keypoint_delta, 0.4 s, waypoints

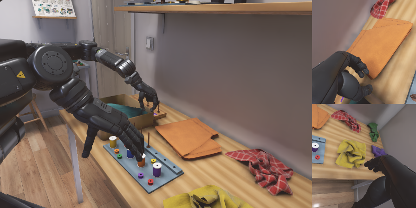R -91 289 406, 0 100 0, 99 0 13, 96, tips 15 -12 123, 21 106 124, 4 106 125, -13 107 122, -28 104 102. L -26 421 956, 0 100 0, -100 0 -4, 23, tips 15 -28 125, 23 -66 125, 6 -66 125, -10 -41 66, -21 -39 60. Base. Camera 559, 1 38 92, 100 -3 0

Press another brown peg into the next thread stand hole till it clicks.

R500501499501499500501499500 L508515343495500500504501502t500500500i500500500m500500500r500500500l501500499
